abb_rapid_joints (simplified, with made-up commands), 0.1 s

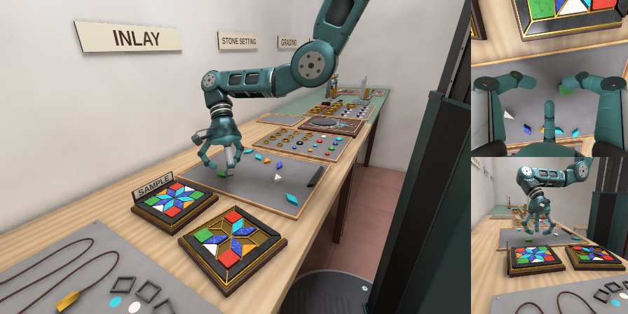R joints 11 15 72 31 -112 51, 428 -13 47, 4 1 -100, 54 -84 1, 46, tips 0 -31 136, 27 15 136, -27 16 136. Torso joints 811. Base. Camera 226 534 352, 27 -87 -41, -96 -27 -5
MoveAbsJ [11.3,15.4,71.9,31.1,-112.4,50.8], v10, fine, tool0;
g_MoveTo 45.6;
Set_thumb [0.0,-31.5,136.3];
Set_index [26.6,15.4,135.9];
Set_middle [-27.0,15.6,136.4];
Set_torso [811.1];
Set_base [0.0,0.0,0.0];

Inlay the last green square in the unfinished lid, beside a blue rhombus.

MoveAbsJ [15.1,21.7,59.3,28.5,-108.7,46.3], v600, fine, tool0;
g_MoveTo 45.8;
Set_thumb [0.0,-31.2,136.1];
Set_index [26.2,15.8,136.1];
Set_middle [-26.6,15.5,136.4];
Set_base [-0.2,0.0,0.0];
